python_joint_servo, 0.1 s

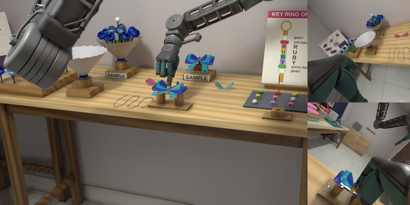R joints 22 50 -55 89 106 -66 -100, 359 -197 886, -8 22 -97, -33 92 23, 0, tips 21 44 80, 17 49 125, 6 43 75, -10 40 66. L joints 9 41 -28 129 31 -76 22, 440 158 1064, 0 -1 -100, -91 42 0, 96, tips 15 12 123, 21 -106 124, 4 -106 125, -13 -107 122. Torso joints 529. Base. Camera -611 885 1348, 65 -67 -34, -73 -68 -6
right.servo_j([0.391, 0.881, -0.954, 1.550, 1.856, -1.160, -1.739])
right.gripper.move(0.000)
right.move_thumb(0.021, 0.044, 0.080)
right.move_index(0.017, 0.049, 0.125)
right.move_middle(0.006, 0.043, 0.075)
right.move_ring(-0.010, 0.040, 0.066)
left.servo_j([0.163, 0.721, -0.485, 2.259, 0.533, -1.321, 0.379])
left.gripper.move(0.096)
left.move_thumb(0.015, 0.012, 0.123)
left.move_index(0.021, -0.106, 0.124)
left.move_middle(0.004, -0.106, 0.125)
left.move_ring(-0.013, -0.107, 0.122)
torso.move(0.529)
base.move(0.000, 0.000, 0.000)

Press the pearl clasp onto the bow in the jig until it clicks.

right.servo_j([0.384, 0.853, -0.967, 1.495, 1.822, -1.135, -1.769])
right.move_thumb(0.022, 0.044, 0.081)
right.move_index(0.017, 0.046, 0.123)
right.move_ring(-0.010, 0.040, 0.067)
left.servo_j([0.167, 0.724, -0.481, 2.263, 0.539, -1.326, 0.378])
torso.move(0.527)
